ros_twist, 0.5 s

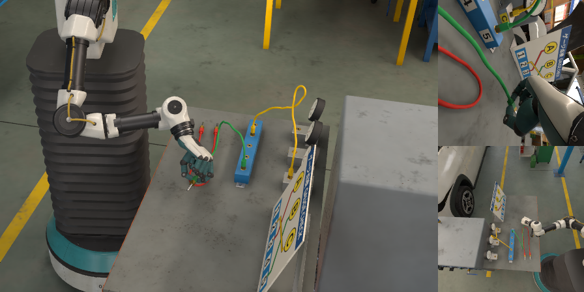R 363 -530 53, -19 -58 -79, 93 -37 6, 3, tips 18 33 107, 18 58 108, 7 45 62, -10 43 56, -22 42 51. Base. Camera 412 -1885 1214, 1 80 -60, 100 1 3

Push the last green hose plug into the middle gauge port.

twist: {linear: {x: 0.023, y: 0.044, z: 0.045}, angular: {x: 0.24, y: -0.61, z: -0.24}}
gripper: {position: 0.000}
thumb: {thumb_x: 0.000, thumb_y: 0.000, thumb_z: 0.000}
index: {index_x: 0.000, index_y: 0.000, index_z: 0.000}
middle: {middle_x: 0.000, middle_y: 0.000, middle_z: 0.000}
ring: {ring_x: 0.000, ring_y: 0.000, ring_z: 0.000}
little: {little_x: 0.000, little_y: 0.000, little_z: 0.000}
cmd_vel: {linear: {x: 0.000, y: 0.000}, angular: {z: 0.000}}
